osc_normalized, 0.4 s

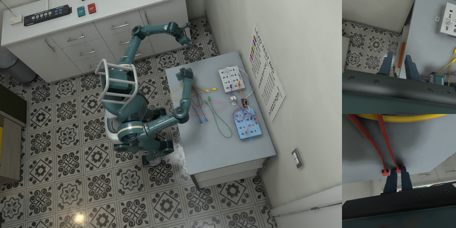R 423 236 16, -15 63 -76, -98 -22 1, 11. L 524 354 176, 44 0 -90, 0 -100 0, 29. Base. Camera 402 -819 1699, -6 41 -91, 97 -20 -16

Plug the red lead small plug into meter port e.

[0.000, -0.002, 0.134, 0.000, -0.124, 0.058, 1.00, 0.000, 0.000, 0.000, 0.000, 0.000, 0.000, 0.47, 0.000, 0.000, 0.000]
